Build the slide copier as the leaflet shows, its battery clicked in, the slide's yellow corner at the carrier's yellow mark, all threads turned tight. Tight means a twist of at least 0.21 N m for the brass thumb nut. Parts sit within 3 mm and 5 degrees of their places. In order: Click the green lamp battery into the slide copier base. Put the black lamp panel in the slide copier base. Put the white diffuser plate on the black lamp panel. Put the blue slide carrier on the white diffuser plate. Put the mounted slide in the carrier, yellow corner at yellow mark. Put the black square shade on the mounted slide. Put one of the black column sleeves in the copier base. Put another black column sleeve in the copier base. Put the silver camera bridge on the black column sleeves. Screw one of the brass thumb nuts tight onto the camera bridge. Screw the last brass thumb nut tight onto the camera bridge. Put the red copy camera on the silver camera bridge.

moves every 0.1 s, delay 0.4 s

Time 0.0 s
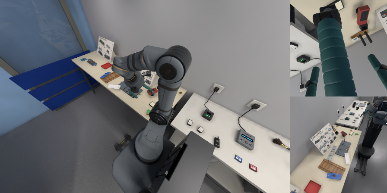C549 R498624370534589531417513554128e521539318 E451549

hold
B502500497
B508500490
B516500479
B524500468
B531500459
B538502451
B545504443
B551506436
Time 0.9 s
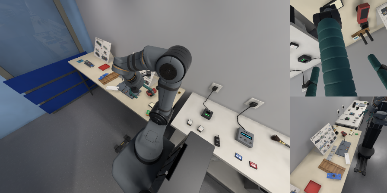C549 R498624370534589531417513554128e520539319 E451549

B555509430
B558513426
B560517424
B560521422
B558525422
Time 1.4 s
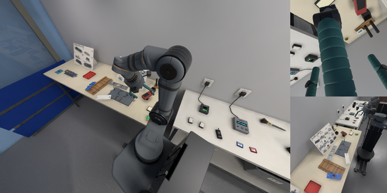C549 R498624370534589531417513554128e521539318 E451549

B555527424
B552529427
B546530431
B540529437
B534527443
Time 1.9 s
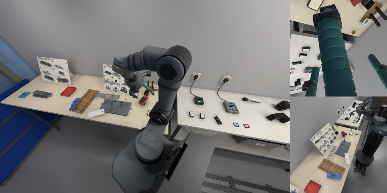C549 R498624370534589531417513554128e521539318 E451549

B528525451
B522522460
B516517469
B510511479
B504506490
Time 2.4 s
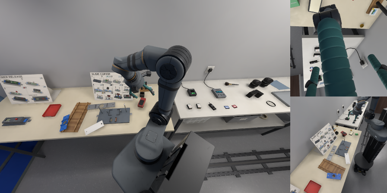C549 R498624370534589531417513554128e521539318 E451549

hold
hold
hold
hold
hold
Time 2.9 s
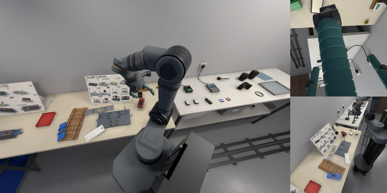C549 R498624370534589531417513554128e521539318 E451549

hold
hold
hold
E510501
E535504
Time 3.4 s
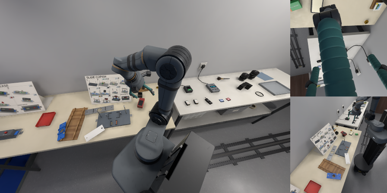C549 R498624370534589531417513554128e521539318 E451549

E568508
E597511
E609513
E602512
E576509
hold
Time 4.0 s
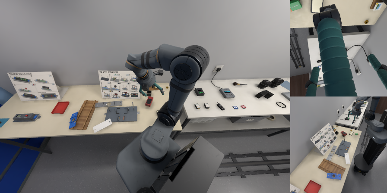C551 R530623367540589522432513572128e540539311 E464551

hold
hold
hold
hold
hold
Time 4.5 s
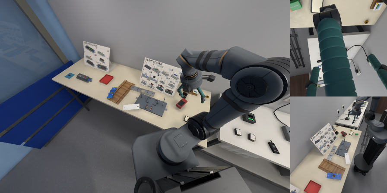C554 R579622346546589505464513592128e567538290 E486554

hold
R500502499
R500507499e500507500
R500515500e500516500
R500522501e500521501
R500526501e499521502
R500524500e499520501
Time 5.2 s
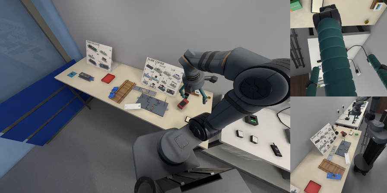C554 R579623345546589505465513593128e567538289 E487554

R499520500e500520499
R500519499e501520499
R500518500e501520499
R500514500e501520498
Re501512498
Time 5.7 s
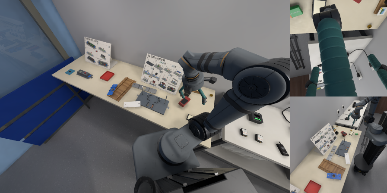C554 R579624345546589505465513593128e567538290 E487554

hold
hold
hold
hold
R502504495499502502460
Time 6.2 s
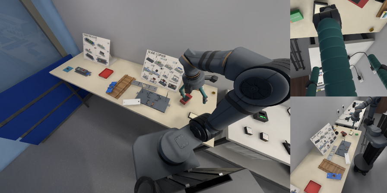C554 R579622345546589505464513593128e568538289 E487554

R504508490498504504460
R507516485498507507460
R508526480497509509460
R510534475495511511460
R511540471494513512460
R512543469493514512463
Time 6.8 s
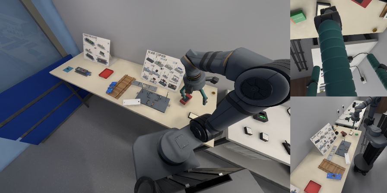C554 R581625342542591501468513594117e568538288 E487554

R512543469492514512500
R511542471492514511500
R510540472492513510500
R509534476493511508500
R508527481495509506500
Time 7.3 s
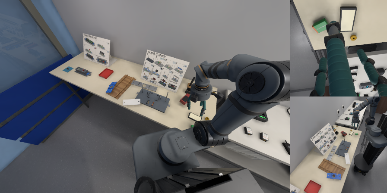C554 R587646327520596483488520597072e572539294 E487554

R505519487496506503500
R503512491497504502500
R501505496
hold
R500500500
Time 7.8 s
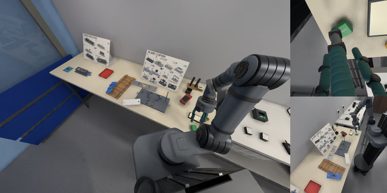C554 R592666314499595467505533594058e583546308 E487554

hold
R500502500
R501510498
R501518496500501501500
R502523496500501502500
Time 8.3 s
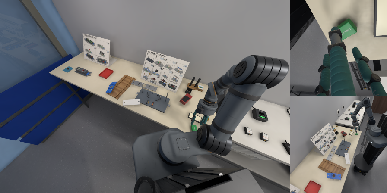C554 R592668313497594466507534594058e584547309 E487554

R502523496
R501518497
R499512497
R499507498
R500504499
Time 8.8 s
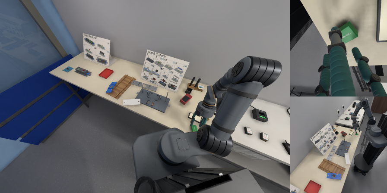C554 R593676311495594465507535593058e589553316 E487554

R501502500
R500501500500500501500
hold
hold
hold
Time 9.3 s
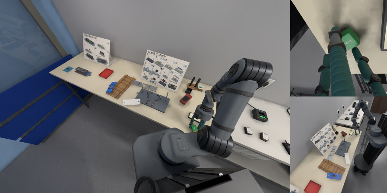C554 R593682310495594466507535594058e590556318 E487554

hold
R500500500500500500475
R500500499
hold
hold
hold
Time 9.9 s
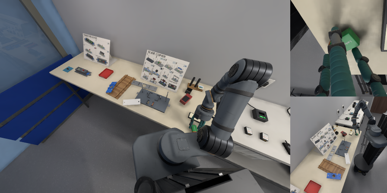C554 R593682310495594466507535593057e590556318 E487554

hold
hold
hold
hold
hold
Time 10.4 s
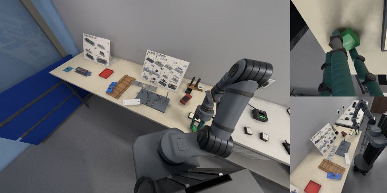C554 R593682309495594466507535593042e590556318 E487554

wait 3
R499490500
R497479502501498500500
R486474511502494500500
R472475520501489500500
R461481528501484500500
R454487534502481500500e462493508
R451491535502480501500e464498511
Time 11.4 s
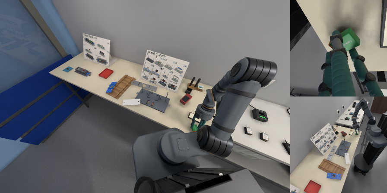C554 R592676310495594467505533594042e585550313 E487554

R450494535502480501500
R450497536502480501500
R450499537501479500500
R451500537501479500500
R451501536501480500500
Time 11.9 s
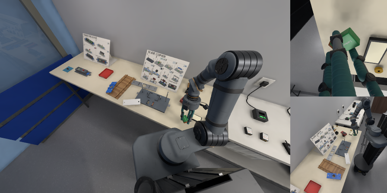C554 R569667327507595471474530592042e565546319 E487554

R450501536500480499500
R451502537500479498500
R451503537500479498500
R452504535499480498500
R457506531499483498500
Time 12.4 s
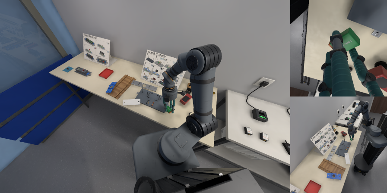C554 R541666347518596477441529575042e542551333 E487554

R465509525499486499500
R477511517500490500500
R488511510500494500500
R496506504
hold
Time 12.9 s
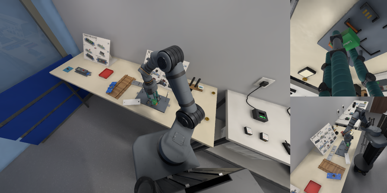C554 R516669366530594483419535548042e519560346 E487554

hold
hold
hold
hold
hold
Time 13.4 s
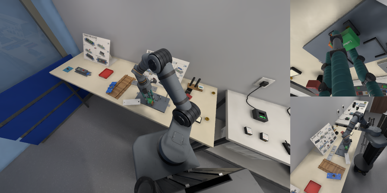C554 R510673370531594485416535541042e515563348 E487554

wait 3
R501501500
R502503500
R503504500499500500500
R502504500
R500504500
R499504500
R500504500
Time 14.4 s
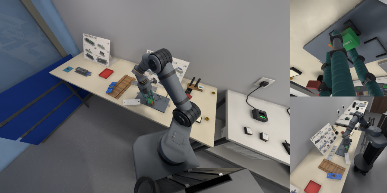C554 R511673370531594484416535541042e516563349 E487554

R500504500
R500504500
R500504500
R500504500
R500500500
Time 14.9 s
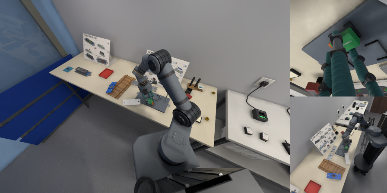C554 R511676370531594484416535541042e515565350 E487554

hold
hold
hold
hold
hold
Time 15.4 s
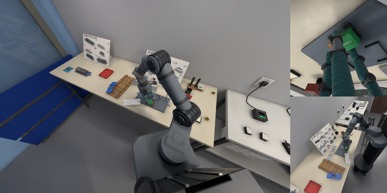C554 R511677369531594484416535541042e515565350 E487554

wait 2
R500501500
R500503500
R500505500
R500506500
R500507501
R500507501499500500500
hold
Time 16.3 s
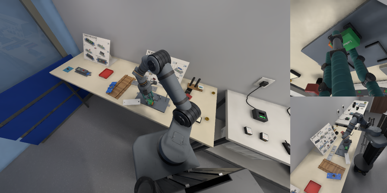C554 R511677370532594484416535541042e515565350 E487554

hold
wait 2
R500503501
R500499501
hold
R500499499
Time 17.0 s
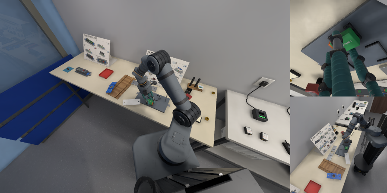C554 R511677370532594485416535542042e514565350 E487554

R500499499
hold
hold
hold
hold
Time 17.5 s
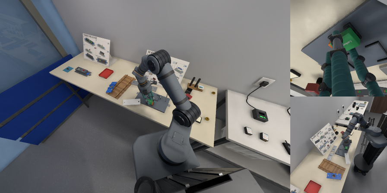C554 R511676369532593484416536541042e515565350 E487554

R500500501
hold
hold
hold
hold
hold
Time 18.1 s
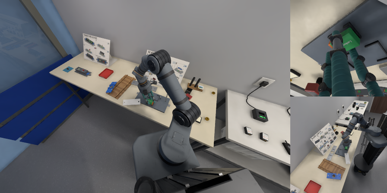C554 R511676370532593484416536541042e515565350 E487554

R500500500500500500510
hold
hold
hold
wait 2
R501502499501501501481
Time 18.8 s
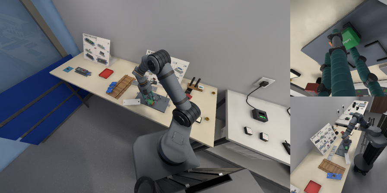C554 R511676370532593484416536541052e515565350 E487554

R502503498502501502500
R502502498
hold
hold
hold
hold
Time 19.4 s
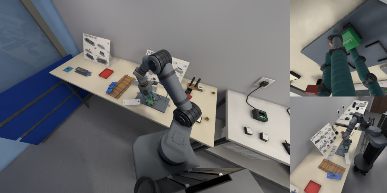C554 R512677370530594486416533542045e516564349 E487554

hold
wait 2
R500496498
R500491497
R500492498
hold
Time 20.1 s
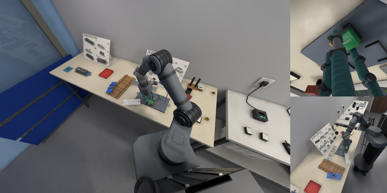C554 R512677369530594485416533542044e516564349 E487554

hold
hold
hold
R500500500
hold
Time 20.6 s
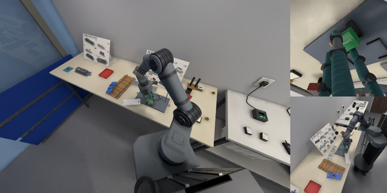C554 R512675369530594485416534542044e517563348 E487554

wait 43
R500500501495500502500
R499501502490500505500
R500501502488501505500
R500501502490501504500
R499500501495500503500
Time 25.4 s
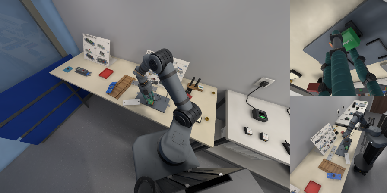C554 R512675369530594484416534542044e517563349 E487554

hold
R501500500500500500500
hold
R500500500
hold
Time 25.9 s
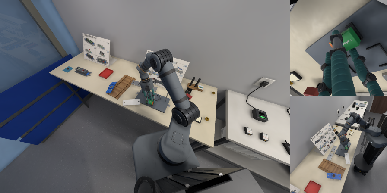C554 R511675370523592469413534537044e519567355 E487554

hold
hold
hold
hold
hold
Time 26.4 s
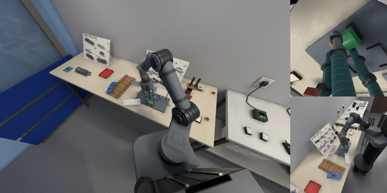C554 R512675369523592469413534537044e519567356 E487554

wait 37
R500501501
R500502501499500499500
R500503500
R500503500
R501503500
R500504500
R500505500
R500500501
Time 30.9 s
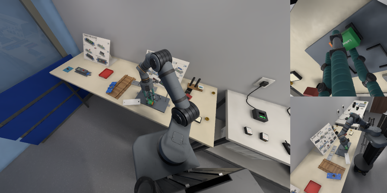C554 R512676370524592468414535537044e518568357 E487554

hold
R500500500
hold
hold
hold
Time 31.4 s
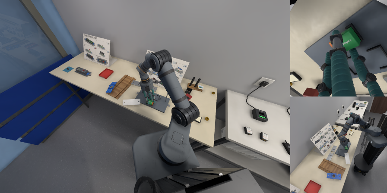C554 R512676370524592468414535537044e518568357 E487554

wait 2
R500501500
R500503500
R500505500
R500507500
R500508501
R500509501
R500507501
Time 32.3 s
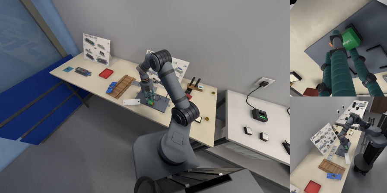C554 R512677370524592468414535537044e518568357 E487554

R500506500
hold
hold
hold
hold
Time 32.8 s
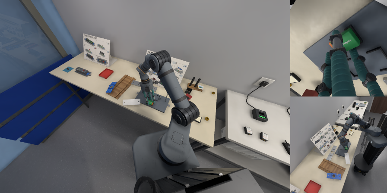C554 R511678370523592468414535537044e517569358 E487554

R500503500
R500500500
hold
hold
hold
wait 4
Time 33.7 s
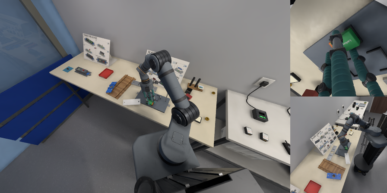C554 R512678370524592468414535537044e517569357 E487554

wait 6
R500499500
R500498500
hold
hold
hold
R500500500
hold
R500500499
hold
R500500499500500500510
R500500499500500500508
hold
hold
hold
hold
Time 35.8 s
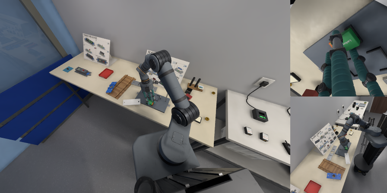C554 R512678369524592468414535537048e517569357 E487554

R498489503
R497477505500500500529
R500469502
R507467494500500499500
R522478476500501497500
R535493459500501496500
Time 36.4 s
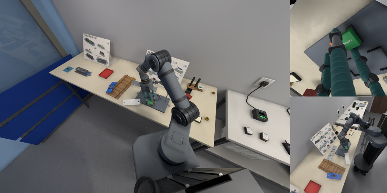C554 R511675370524592468414535537052e518566356 E487554

R541500453501501495500
R543501454501501495500
R547502459500502495500
R552503466500502495500
R557503474500501495500
